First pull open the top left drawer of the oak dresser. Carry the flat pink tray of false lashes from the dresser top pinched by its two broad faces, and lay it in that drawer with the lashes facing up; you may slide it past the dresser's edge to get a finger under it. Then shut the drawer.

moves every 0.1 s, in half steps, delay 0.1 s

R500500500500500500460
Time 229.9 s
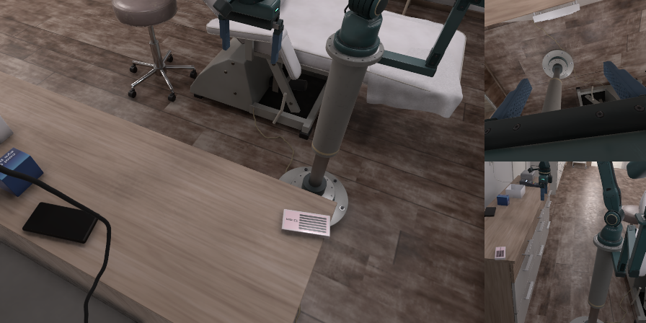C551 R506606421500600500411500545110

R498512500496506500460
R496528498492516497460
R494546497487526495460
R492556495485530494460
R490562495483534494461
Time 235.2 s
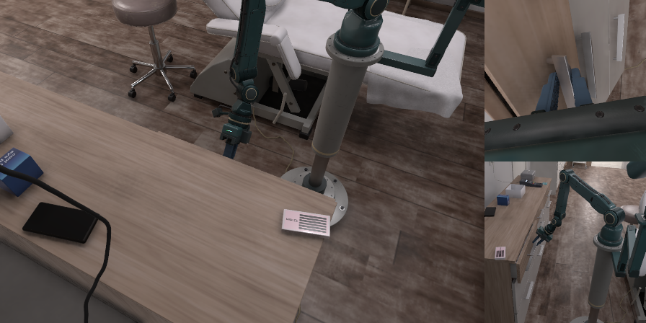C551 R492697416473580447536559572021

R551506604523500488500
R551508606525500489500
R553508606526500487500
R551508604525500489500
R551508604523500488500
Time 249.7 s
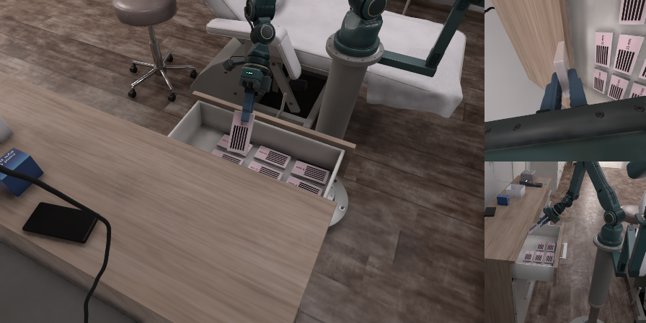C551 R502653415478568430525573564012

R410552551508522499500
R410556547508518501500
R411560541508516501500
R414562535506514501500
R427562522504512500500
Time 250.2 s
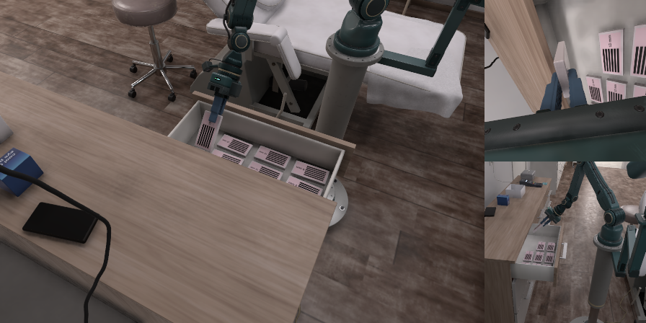C551 R477668428467573441538568563012

R441560506504508500500
R455558489
R462558480
R468556478500502500500
R474550479
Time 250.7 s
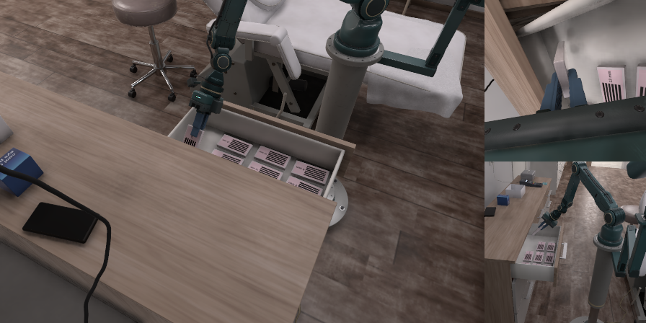C551 R465684426465575444540567563012

R482540484
R491528489500500502524
R497514494
hold
hold
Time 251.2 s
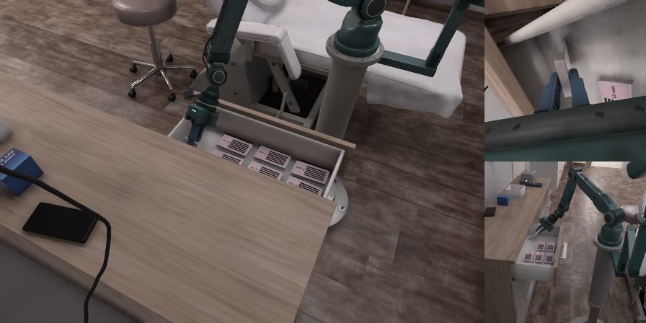C551 R462690424464574444540567563036

hold
hold
R500504500
R500516502
R500530502
R502538502
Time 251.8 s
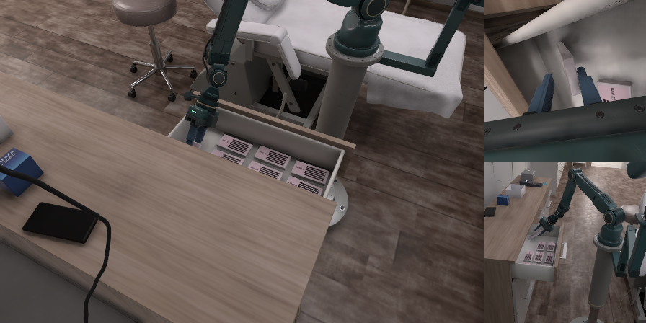C551 R462693424464574444540567563036

R502540502
R502540502
R502536502502500498500
R507524509509500493500
R510512517515500490500
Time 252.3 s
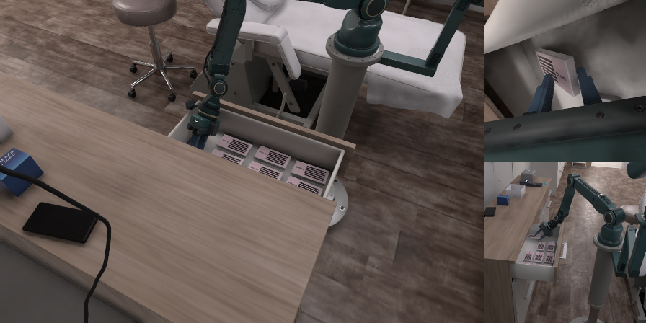C551 R463702424465575444541566563036

R510504521519500488500
R512504519519500488500
R507500511513500491500
R504500504506500497500
hold
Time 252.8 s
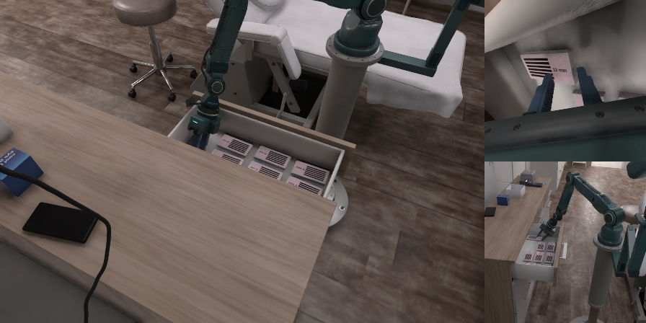C551 R465703428472585455546553571036

hold
hold
R500462500
R500420500
R504392504
R513392513504498496500
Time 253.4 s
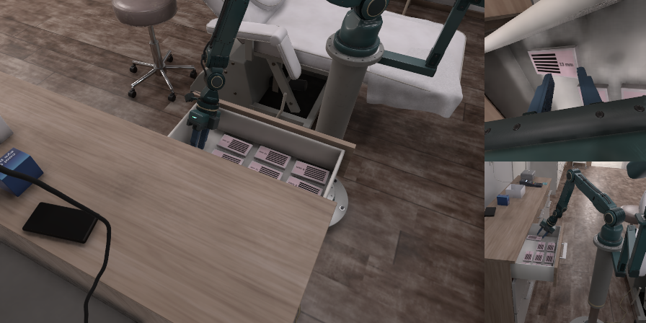C551 R465692428471585455546553571036

R532406540513496491500
R551428564522496486500
R569452586528494483500
R574470595532492481500
R578482601532492481500
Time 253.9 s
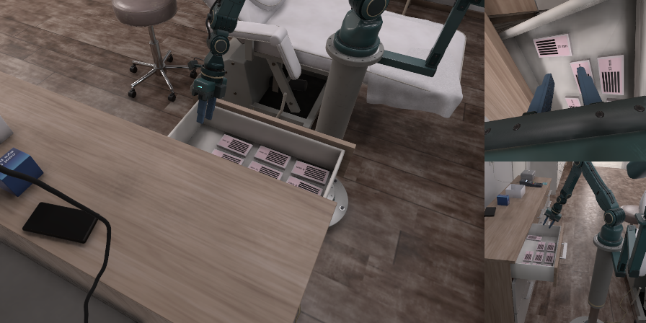C551 R475674440479592466547540579036

R578488601532492481500
R575498603530494483500
R572510600526494485500
R556536578519496488500
R537558552515498492500
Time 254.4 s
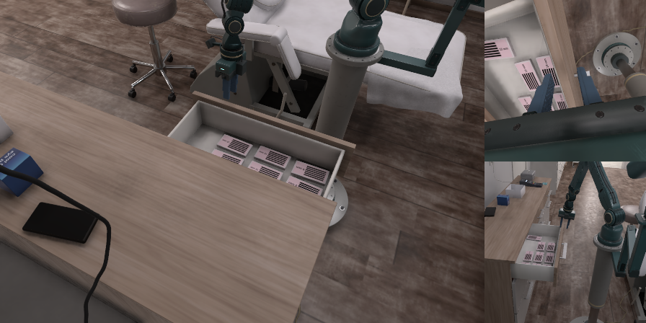C551 R494671466495599490545511588036

R518574524
R505568507
R500546500
hold
R498502498
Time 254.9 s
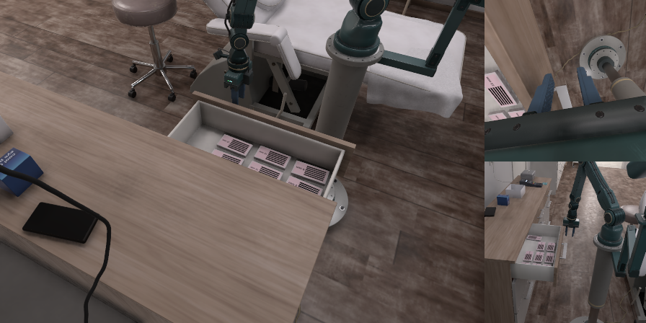C551 R499686472499600497545504589036

hold
hold
R493500487
R485500468498500502500
R474504447489498505500
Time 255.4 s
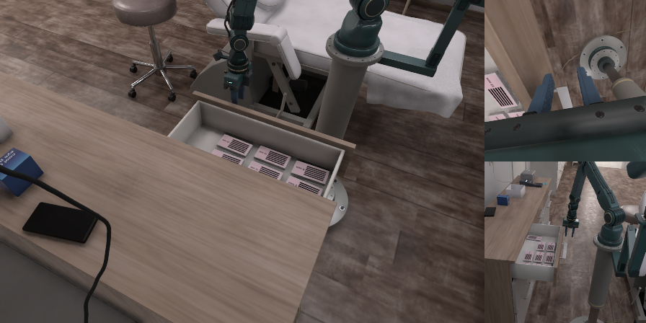C551 R498687470498600497545504589036

R465506432479500510500
R453510410470500515500
R450510402468500517500
R448510400466500518500
R450510402464500518500
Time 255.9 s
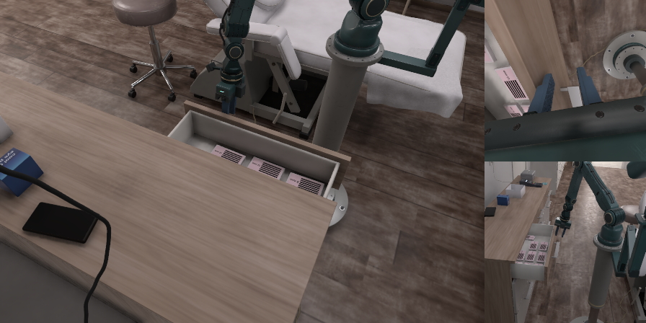C551 R488688451488596476543527586036

R454508406464500518500
R454508406464500518500
R454508408466500518500
R455506411466500516500
R462504423475500511500
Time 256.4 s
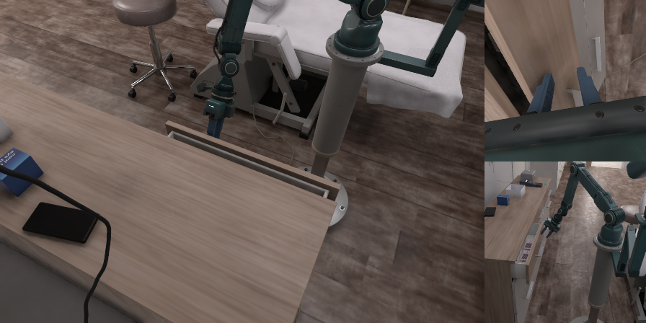C551 R476690427474581448536558573036

R470502440483500508500
R477500453
R482500462
R487500472
R492500485
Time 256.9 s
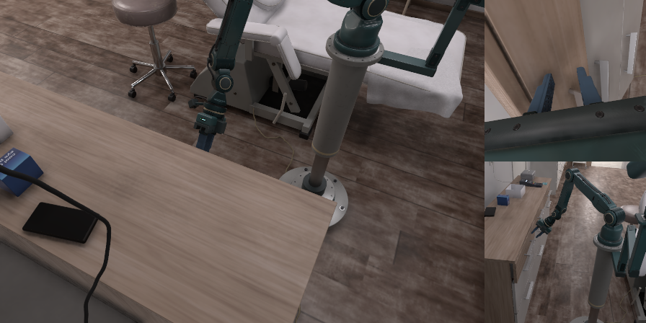C551 R469691414470574440533567566036

R497500492
R497500492
R497500494
hold
hold
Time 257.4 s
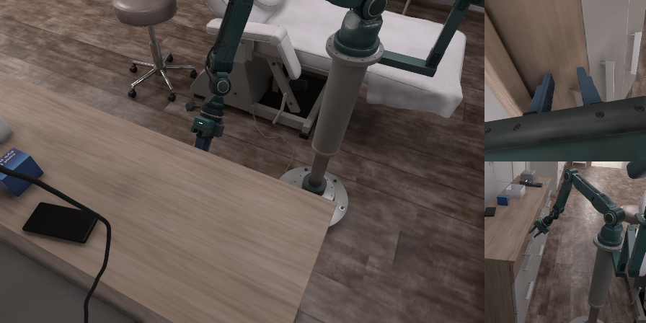C551 R469691412470574440534567566036

R513478528
R528452557500500500534
R536428574500500500500
R535418568
R530418560
R525430549
